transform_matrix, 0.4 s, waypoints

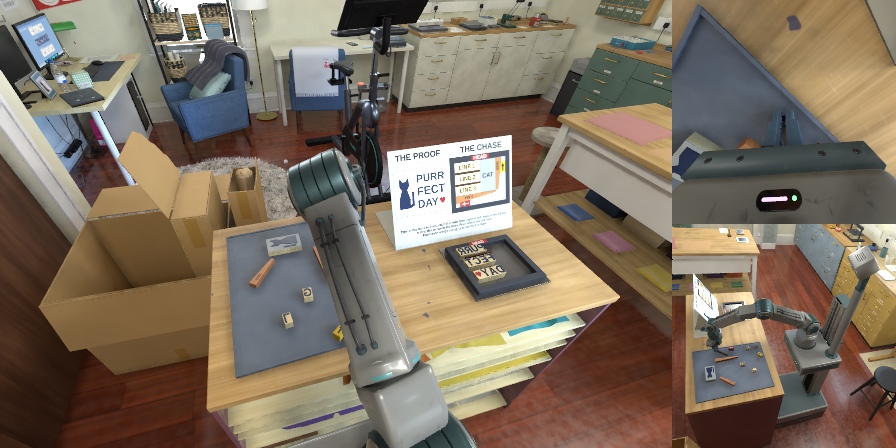R 659 -96 27, -1 1 -100, -64 -77 0, 5. Base. Camera 4 126 720, 72 -21 -67, -29 -96 0
matrix: 0.768 -0.641 -0.011 0.659 -0.641 -0.768 0.006 -0.096 -0.012 0.003 -1.000 0.027; gripper: 0.005
base: 0.000 0.000 0.000

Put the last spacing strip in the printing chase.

matrix: 0.748 -0.664 -0.010 0.650 -0.664 -0.748 0.006 -0.108 -0.011 0.003 -1.000 0.063; gripper: 0.000
